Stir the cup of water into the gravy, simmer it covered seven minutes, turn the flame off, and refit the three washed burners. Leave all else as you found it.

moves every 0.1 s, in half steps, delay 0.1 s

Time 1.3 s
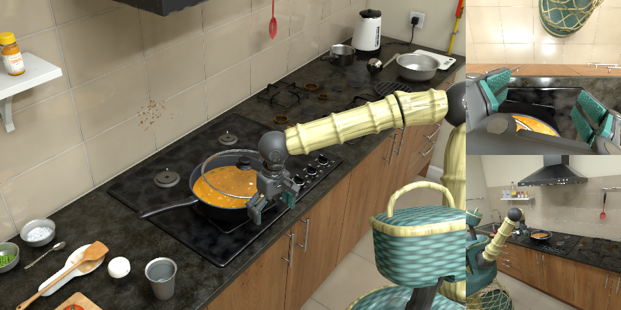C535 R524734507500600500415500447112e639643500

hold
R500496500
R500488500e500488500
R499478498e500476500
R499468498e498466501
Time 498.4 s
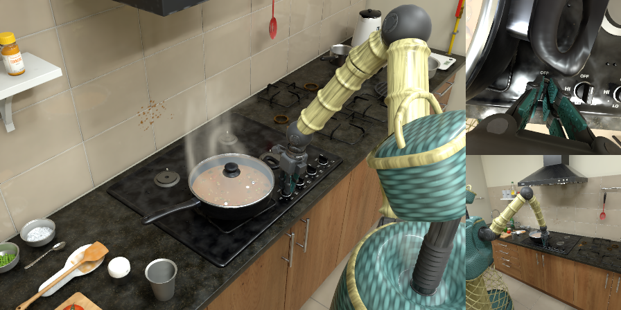C535 R544763571488599507580505560011e603605528

hold
hold
hold
hold
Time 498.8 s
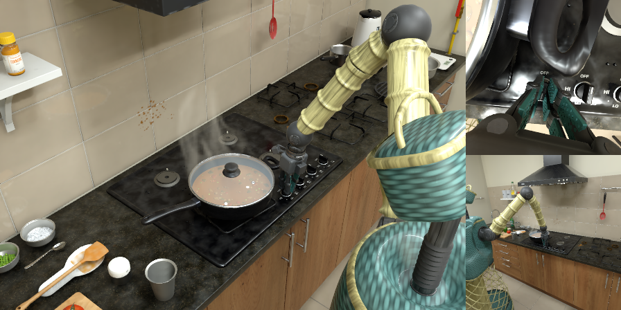C535 R544763571488599507580505560011e603605528

hold
hold
hold
hold
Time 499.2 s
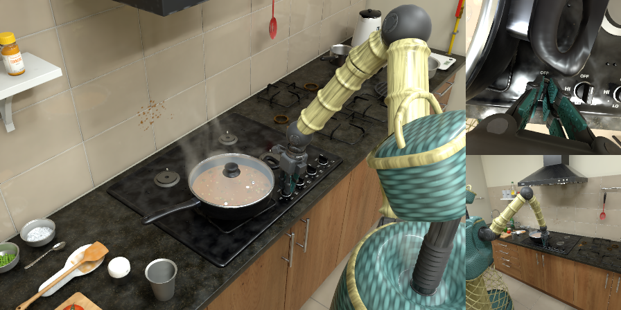C535 R544763571488599507580505560011e603605528

hold
hold
hold
hold
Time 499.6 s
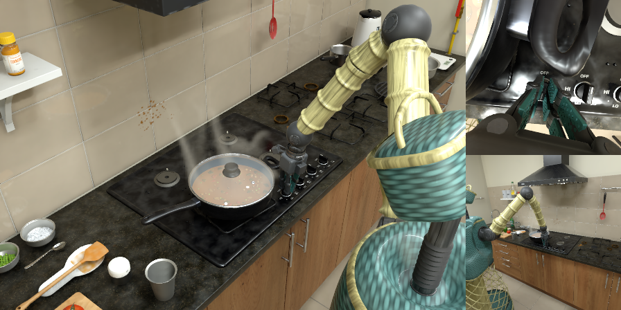C535 R544763571488599507580505560011e603605528

hold
hold
hold
hold
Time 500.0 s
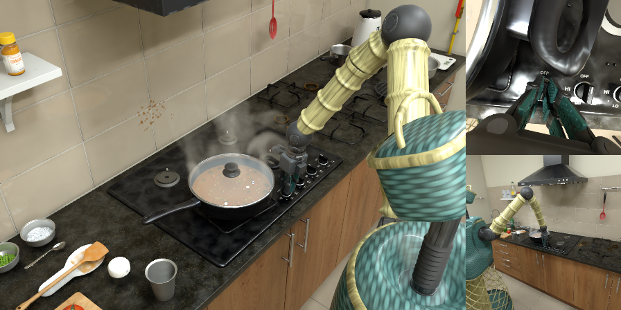C535 R544763571488599507580505560011e603605528

hold
hold
hold
hold
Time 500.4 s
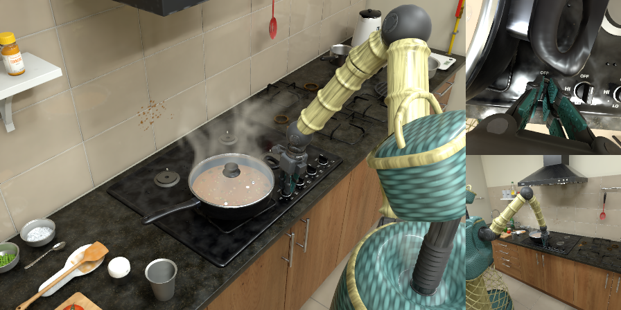C535 R544763571488599507580505560011e603605528

hold
hold
hold
hold
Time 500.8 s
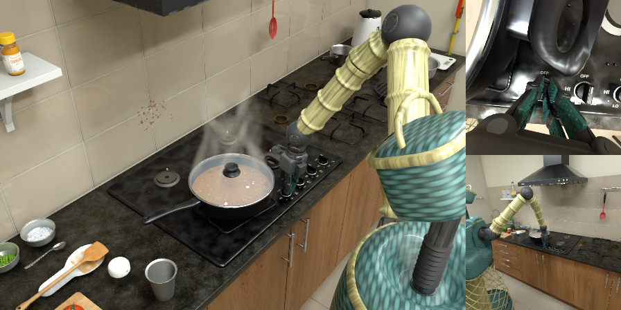C535 R544763571488599507580505560011e603605528

hold
hold
hold
hold
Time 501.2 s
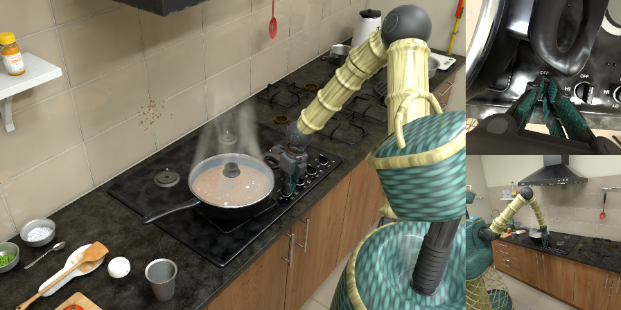C535 R544763571488599507580505560011e603605528

hold
hold
hold
hold
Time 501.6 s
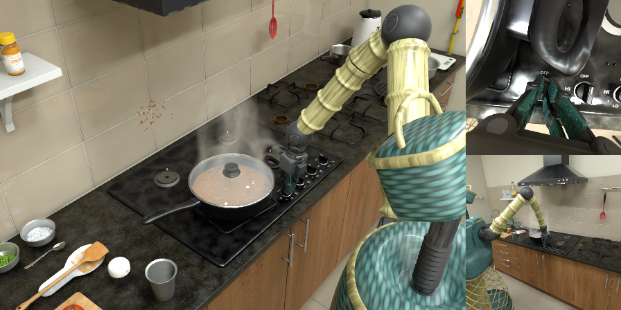C535 R544763571488599507580505560011e603605528

hold
hold
hold
hold
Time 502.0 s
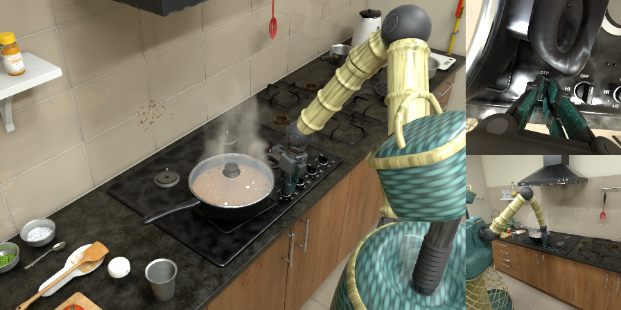C535 R544763571488599507580505560011e603605528

hold
hold
hold
hold
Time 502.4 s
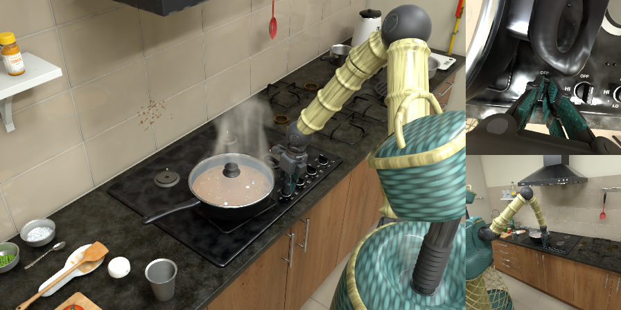C535 R544763571488599507580505560011e603605528

hold
hold
hold
hold
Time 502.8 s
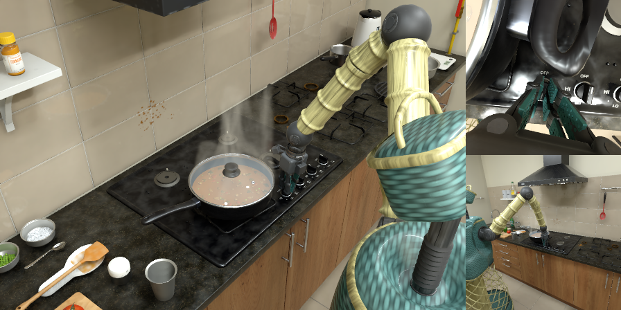C535 R544763571488599507580505560011e603605528

hold
hold
hold
hold
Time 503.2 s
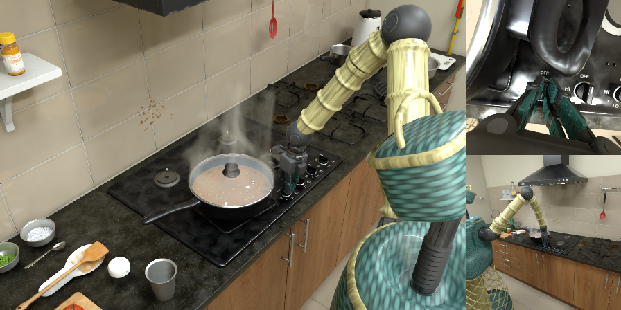C535 R544763571488599507580505560011e603605528

hold
hold
hold
hold
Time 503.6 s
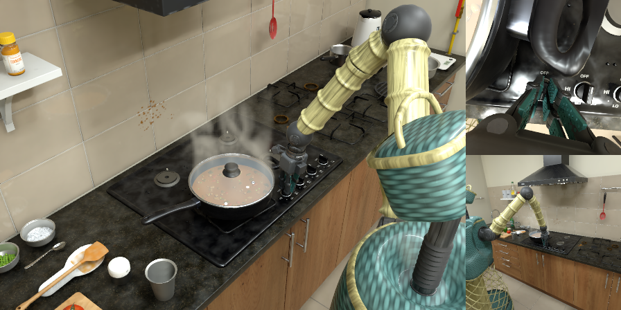C535 R544763571488599507580505560011e603605528

hold
hold
hold
hold
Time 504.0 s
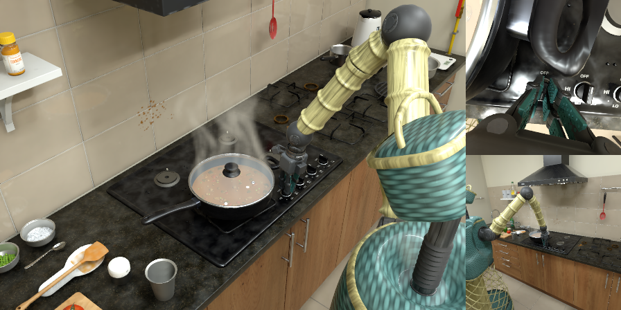C535 R544763571488599507580505560011e603605528

hold
hold
hold
hold
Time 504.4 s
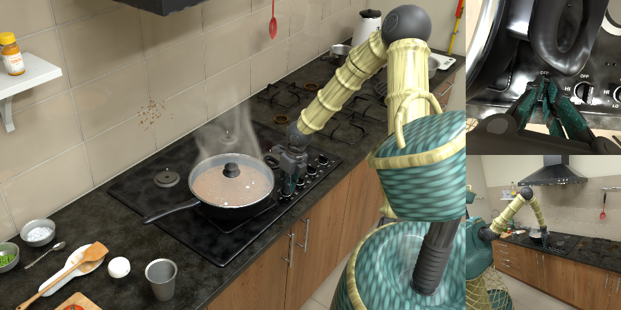C535 R544763571488599507580505560011e603605528

hold
hold
hold
hold
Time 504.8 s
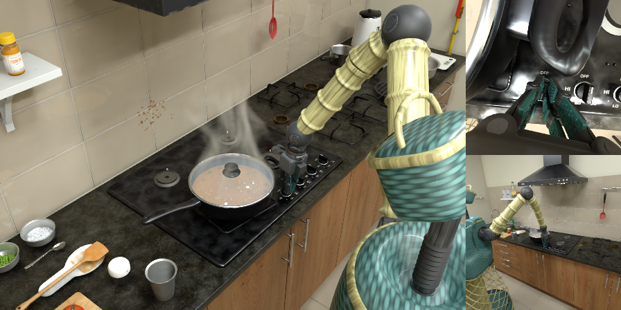C535 R544763571488599507580505560011e603605528

hold
hold
hold
hold
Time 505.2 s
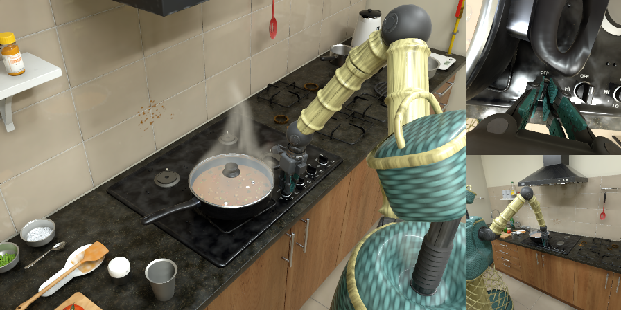C535 R544763571488599507580505560011e603605528

hold
hold
hold
hold
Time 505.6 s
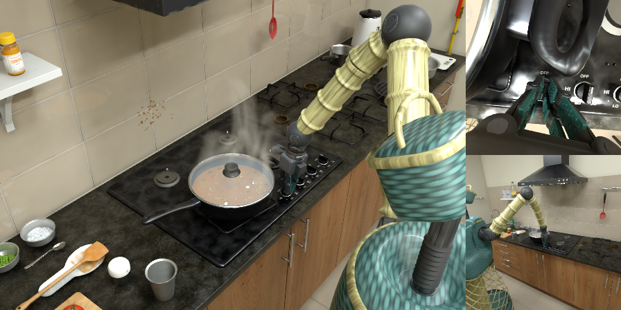C535 R544763571488599507580505560011e603605528

hold
hold
hold
hold
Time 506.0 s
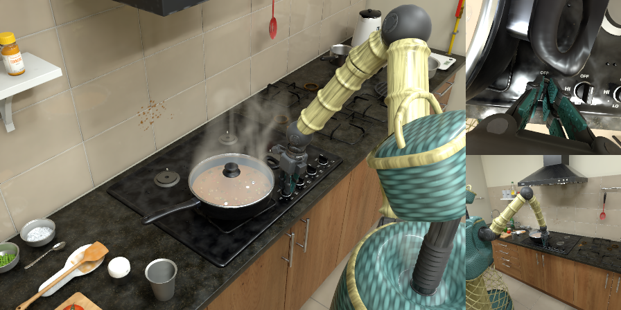C535 R544763571488599507580505560011e603605528

hold
hold
hold
hold
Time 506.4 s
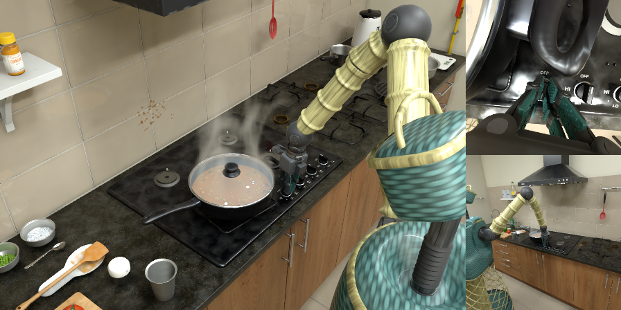C535 R544763571488599507580505560011e603605528

hold
hold
hold
hold
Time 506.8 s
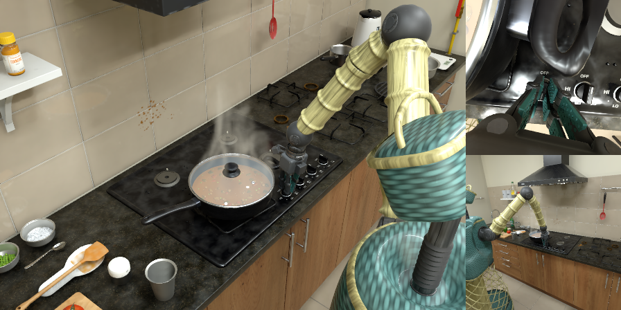C535 R544763571488599507580505560011e603605528

hold
hold
hold
hold
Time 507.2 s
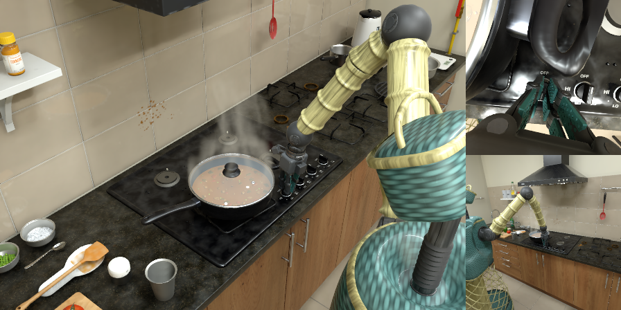C535 R544763571488599507580505560011e603605528

hold
hold
hold
hold
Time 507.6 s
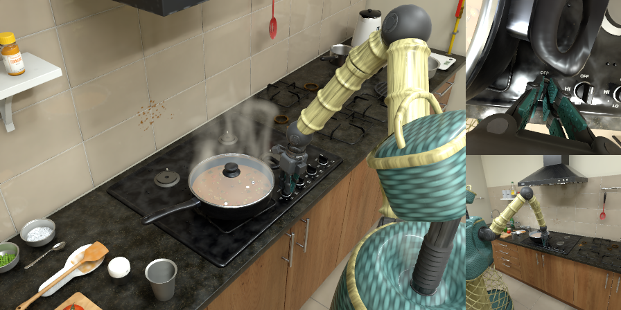C535 R544763571488599507580505560011e603605528

hold
hold
hold
hold
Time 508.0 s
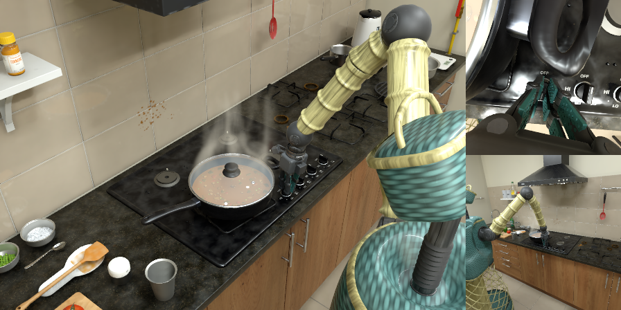C535 R544763571488599507580505560011e603605528

hold
hold
hold
hold
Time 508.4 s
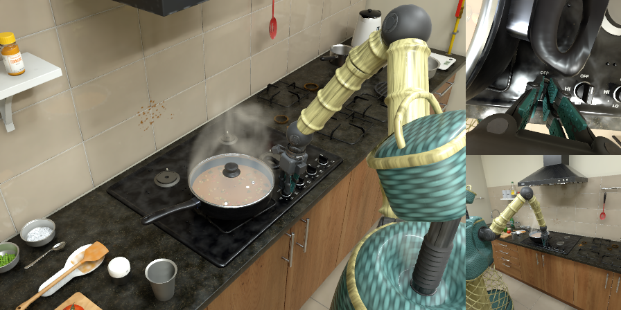C535 R544763571488599507580505560011e603605528

hold
hold
hold
hold
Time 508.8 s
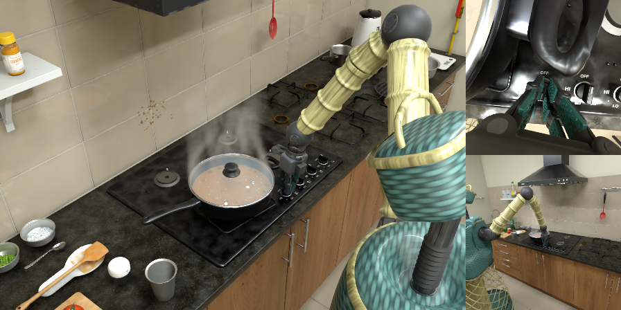C535 R544763571488599507580505560011e603605528

hold
hold
hold
hold
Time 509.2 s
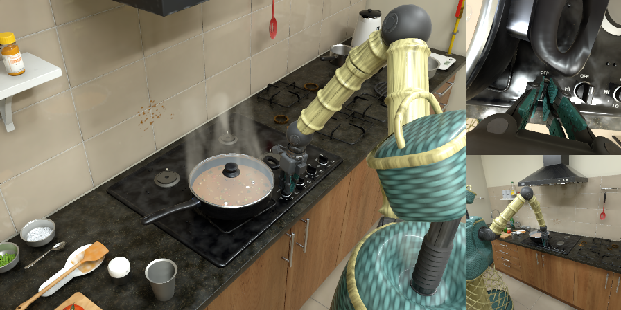C535 R544763571488599507580505560011e603605528

hold
hold
hold
hold
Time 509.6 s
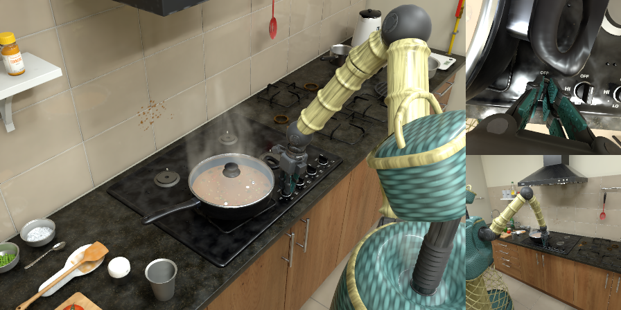C535 R544763571488599507580505560011e603605528

hold
hold
hold
hold
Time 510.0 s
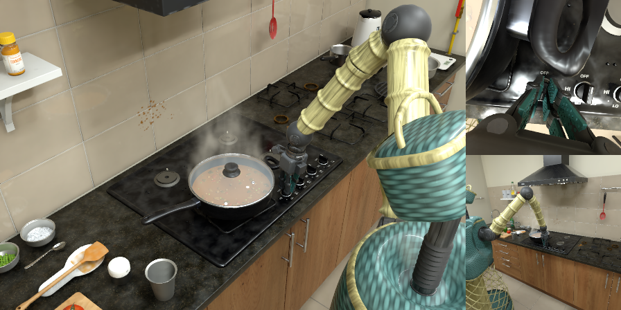C535 R544763571488599507580505560011e603605528

hold
hold
hold
hold
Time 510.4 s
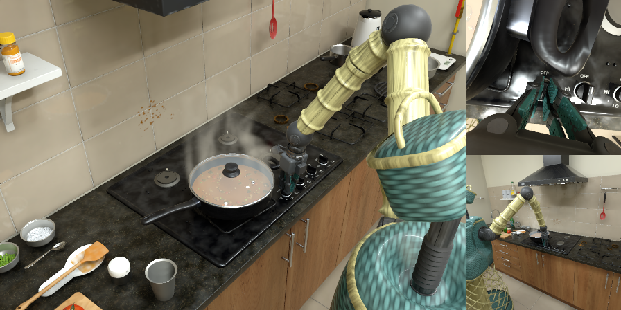C535 R544763571488599507580505560011e603605528

hold
hold
hold
hold
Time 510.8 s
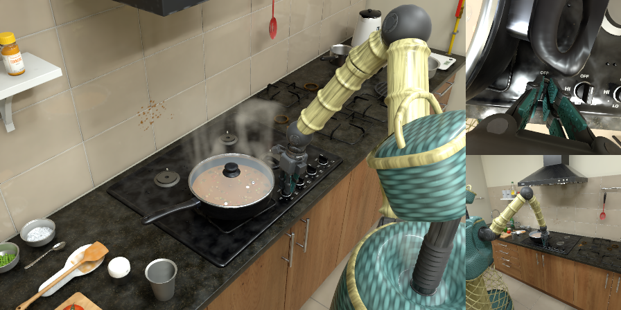C535 R544763571488599507580505560011e603605528

hold
hold
hold
hold
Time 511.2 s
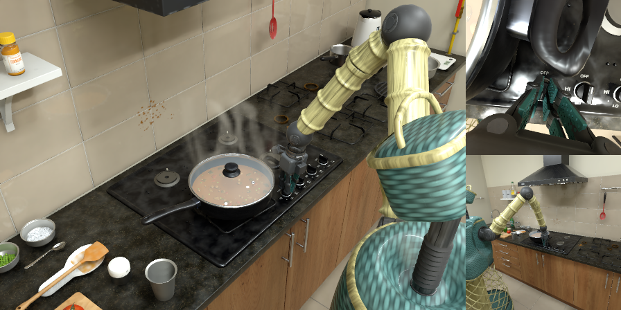C535 R544763571488599507580505560011e603605528

hold
hold
hold
hold
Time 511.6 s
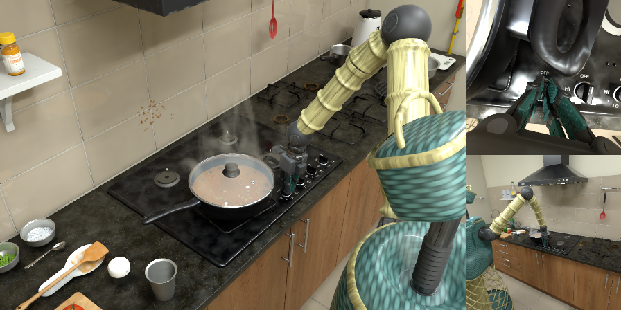C535 R544763571488599507580505560011e603605528

hold
hold
hold
hold
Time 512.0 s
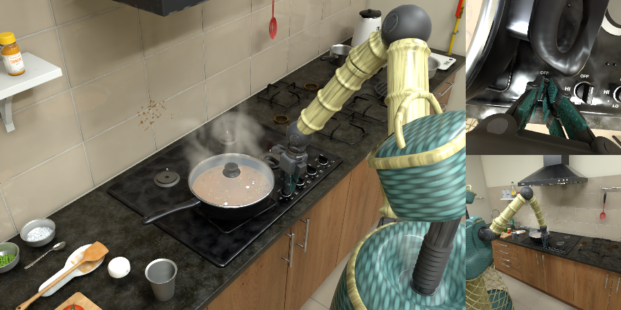C535 R544763571488599507580505560011e603605528

hold
hold
hold
hold
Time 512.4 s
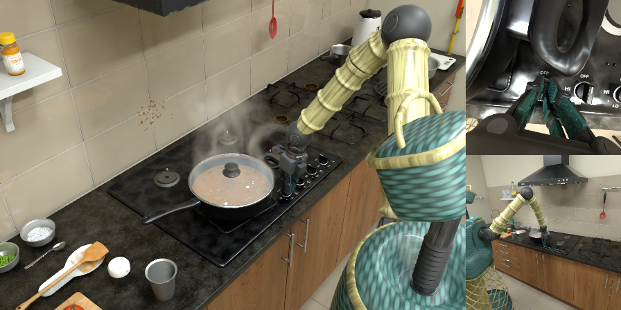C535 R544763571488599507580505560011e603605528

hold
hold
hold
hold
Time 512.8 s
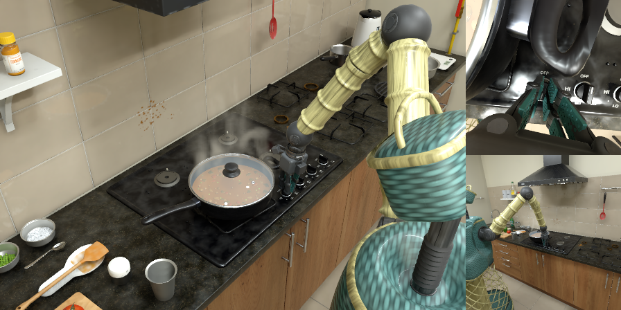C535 R544763571488599507580505560011e603605528

hold
hold
hold
hold
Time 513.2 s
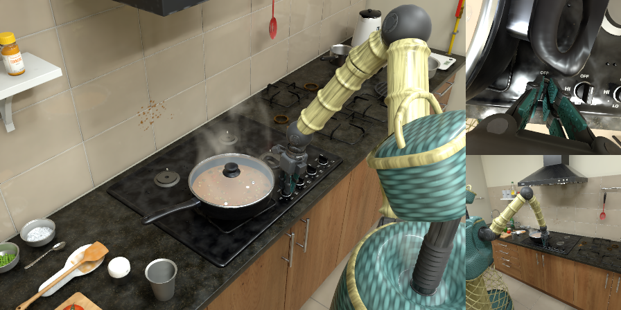C535 R544763571488599507580505560011e603605528

hold
hold
hold
hold
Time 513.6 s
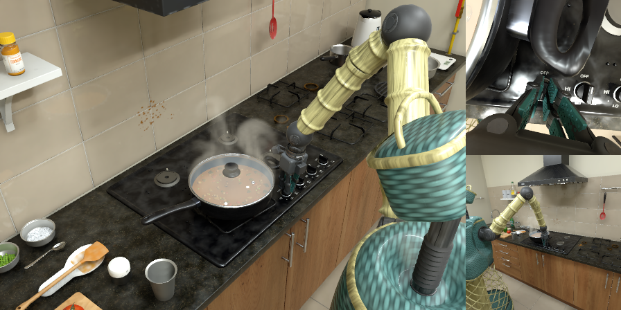C535 R544763571488599507580505560011e603605528

hold
hold
hold
hold
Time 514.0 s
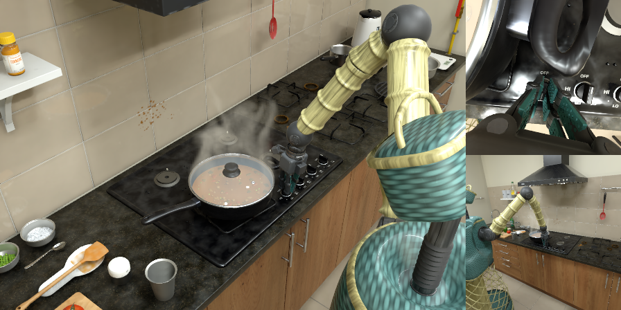C535 R544763571488599507580505560011e603605528

hold
hold
hold
hold
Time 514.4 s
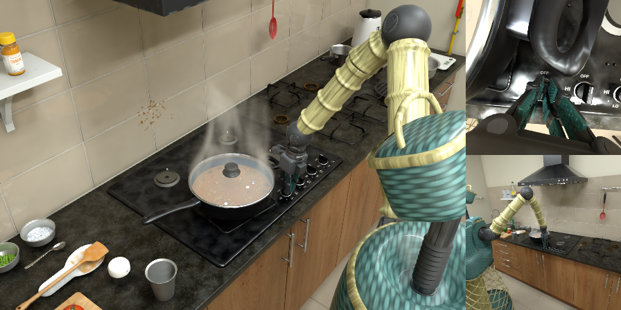C535 R544763571488599507580505560011e603605528

hold
hold
hold
hold
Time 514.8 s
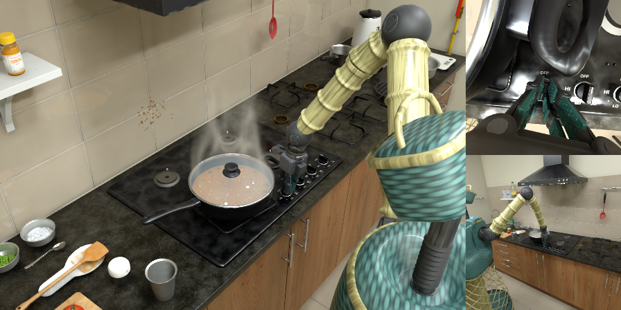C535 R544763571488599507580505560011e603605528

hold
hold
hold
hold
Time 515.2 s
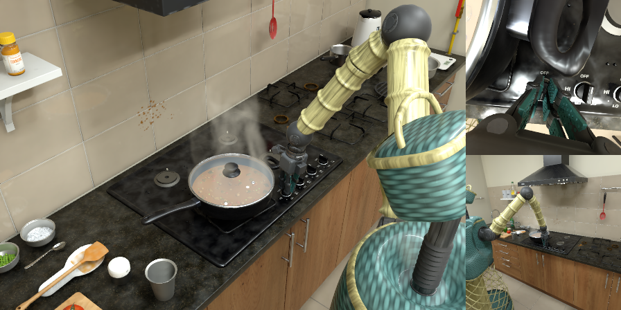C535 R544763571488599507580505560011e603605528

hold
hold
hold
hold
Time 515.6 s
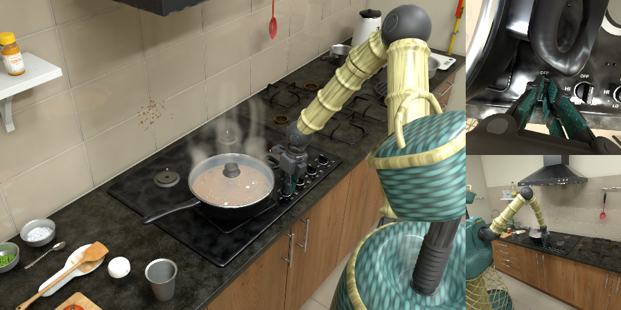C535 R544763571488599507580505560011e603605528

hold
hold
hold
hold
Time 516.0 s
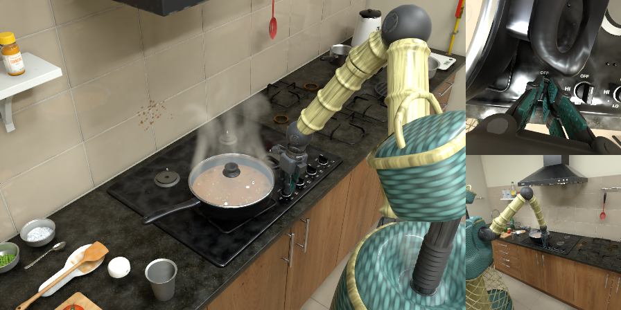C535 R544763571488599507580505560011e603605528

hold
hold
hold
hold
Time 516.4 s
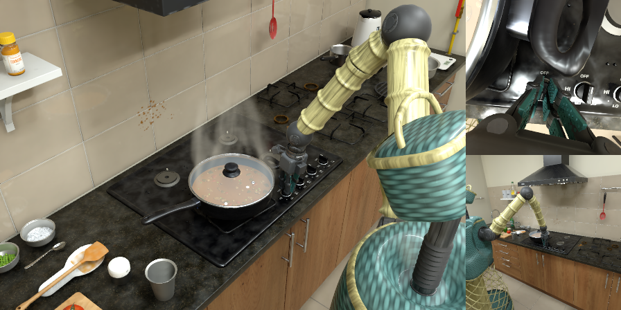C535 R544763571488599507580505560011e603605528

hold
hold
hold
hold
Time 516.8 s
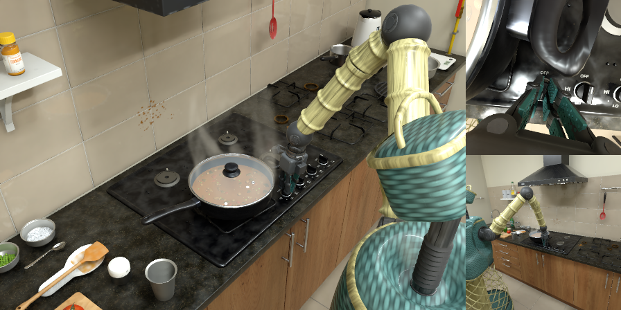C535 R544763571488599507580505560011e603605528

hold
hold
hold
hold
